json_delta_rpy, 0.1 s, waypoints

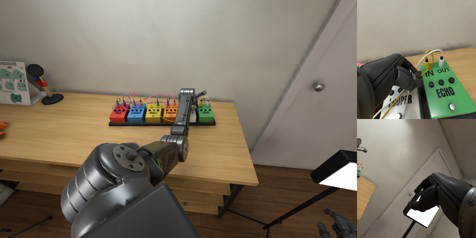R 440 -61 211, 68 46 -57, 47 32 82, 15, tips 13 20 105, 13 59 105, 5 36 62, -8 34 55, -18 32 50. L 608 580 95, 43 -18 -88, -38 -92 1, 1, tips 13 -30 103, 14 -50 104, 5 -37 62, -8 -33 55, -18 -33 50. Base. Head 54 42. Camera 102 69 617, 43 61 -66, 81 -58 0

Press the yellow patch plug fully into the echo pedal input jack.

{"right": {"position": {"x": 0.1, "y": 0.2, "z": -0.8}, "rotation": {"roll": 0.2, "pitch": 0.4, "yaw": -0.1}, "thumb": {"thumb_x": 0.0, "thumb_y": 0.1, "thumb_z": 0.0}, "index": {"index_x": -0.4, "index_y": 0.6, "index_z": -0.2}, "middle": {"middle_x": -0.1, "middle_y": 0.0, "middle_z": -0.7}, "little": {"little_x": 0.6, "little_y": 0.9, "little_z": -0.7}}, "left": {"position": {"x": 5.4, "y": 10.9, "z": -12.0}, "rotation": {"roll": 0.5, "pitch": -0.3, "yaw": 0.6}, "grip": 0.00, "thumb": {"thumb_x": -0.4, "thumb_y": 2.3, "thumb_z": 1.3}, "index": {"index_x": -0.4, "index_y": -2.3, "index_z": 0.8}, "middle": {"middle_x": -0.1, "middle_y": 0.5, "middle_z": -0.1}, "ring": {"ring_x": 0.0, "ring_y": -1.0, "ring_z": -0.1}, "little": {"little_x": 0.0, "little_y": 1.0, "little_z": -0.1}}, "base": {"forward": -0.1, "left": -0.3, "turn_left": 0.0}, "head": {"pan": -0.2, "tilt": 0.0}}
